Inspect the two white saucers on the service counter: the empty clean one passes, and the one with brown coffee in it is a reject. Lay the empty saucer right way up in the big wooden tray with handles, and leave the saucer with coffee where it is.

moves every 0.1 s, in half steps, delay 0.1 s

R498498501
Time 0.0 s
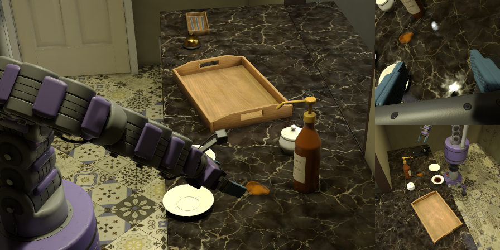C532 R513728546555568548555514418094e438646494

B499502500
B497506500
B493512500
B490519500
B486526500
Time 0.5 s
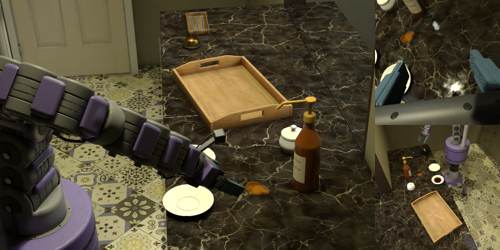C532 R512728549555568549555514418094e437646497

B483531500
B481536500
B478541499
B475545499
B473549500
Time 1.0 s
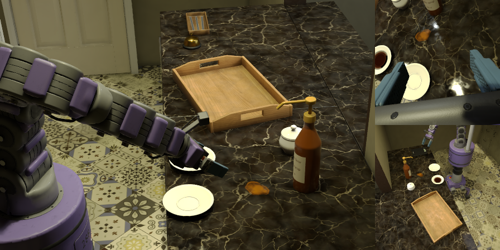C532 R503728570555568548555514418094e429646516

B472552500
B470556500
B468558500
R497496503 B467560499
B467562499
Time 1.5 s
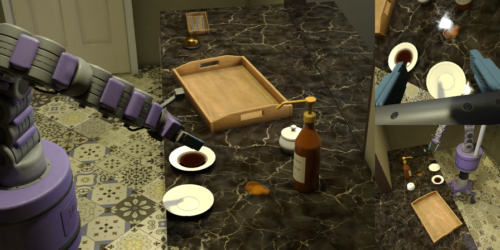C532 R488728601555568548555514418094e415646547

B466563500
B466562500
B466561499
B467560499
B468559500
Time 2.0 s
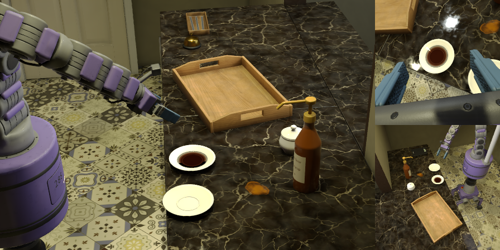C532 R472728637555568548555514418094e398646582

B470556500
B471553500
B473549500
B476545500
B478541499
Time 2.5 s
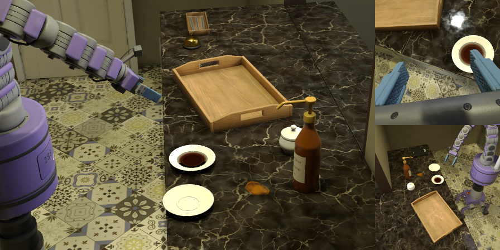C532 R458728668555568548555514417094e384646613

B481536499
B483530500
B486525500
B490519500
B494513500
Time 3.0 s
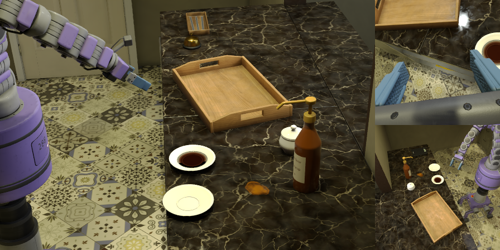C532 R450728686555568548555514417094e375646632

B496507500
hold
hold
hold
hold
